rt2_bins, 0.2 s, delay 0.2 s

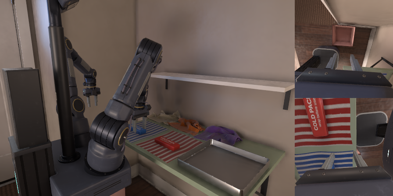R 372 22 85, 0 0 -100, -100 0 0, 60. L 301 473 150, 0 0 -100, 100 0 0, 41. Base. Camera -249 -771 489, 64 74 -22, 76 -65 -1

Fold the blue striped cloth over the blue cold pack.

0 127 131 127 128 128 128 125 135 104 121 127 128 128 168 128 128 128
